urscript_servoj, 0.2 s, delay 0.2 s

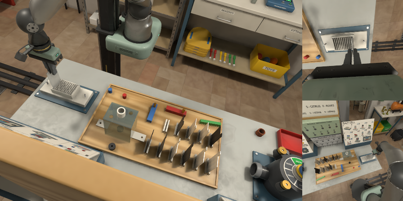R joints 90 32 -34 104 23 53 -44, -176 -452 132, 2 0 -100, -100 2 -2, 6. Torso joints 574. Base. Camera 296 -895 757, -7 59 -81, 95 28 13
servoj([1.5692, 0.5506, -0.5958, 1.8105, 0.4032, 0.9190, -0.7646])
rq_move(242)
set_torso([0.574])
set_base([0.000, 0.000, 0.0000])

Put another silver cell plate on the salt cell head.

servoj([1.5157, 0.4769, -0.6313, 1.7706, 0.3455, 1.0204, -0.6953])
rq_move(237)
